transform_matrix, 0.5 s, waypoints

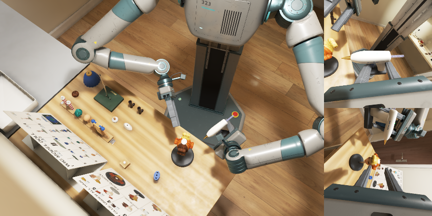R 425 -74 193, 75 51 -41, 48 0 88, 50. L 369 124 187, -76 -29 -58, -64 50 59, 47. Base. Camera 978 92 1423, -44 -18 -88, -32 95 -3
right matrix: -0.454 0.477 0.753 0.425 0.857 0.003 0.515 -0.074 0.243 0.879 -0.410 0.193; gripper: 0.050
left matrix: -0.117 -0.639 -0.760 0.369 -0.816 0.499 -0.293 0.124 0.566 0.586 -0.580 0.187; gripper: 0.047
base: 0.000 0.000 0.000

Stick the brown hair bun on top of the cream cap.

right matrix: -0.597 0.217 0.772 0.478 0.799 0.070 0.598 -0.214 0.076 0.974 -0.215 0.236
left matrix: -0.085 -0.616 -0.783 0.372 -0.833 0.475 -0.283 0.099 0.546 0.629 -0.553 0.192; gripper: 0.046
